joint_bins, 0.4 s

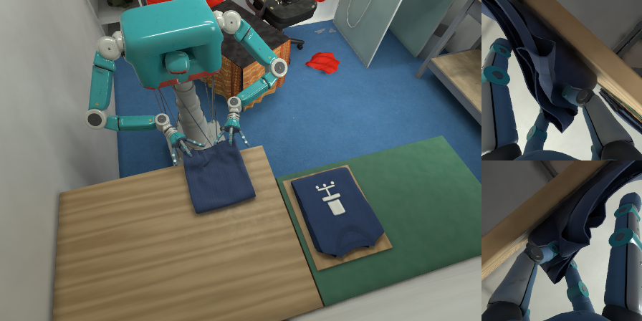R joints 36 38 -72 112 -37 -56 86, 493 -85 48, 91 36 -20, 16 14 98, 1, tips 0 -9 125, 83 0 119, 0 5 127, -75 0 122. L joints 36 45 -71 112 -37 -48 90, 504 115 50, 89 -41 -20, -16 13 -98, 2, tips 0 4 125, 75 0 122, 0 -11 125, -83 0 119. Torso joints 412. Base. Camera 1194 -86 1132, -47 17 -86, 34 94 0

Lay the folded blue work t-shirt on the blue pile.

145 137 136 147 189 117 111 0 128 128 128 128 128 128 128 128 128 128 128 128 151 140 128 146 194 120 111 0 128 128 128 128 128 128 128 128 128 128 128 128 128 128 128 128
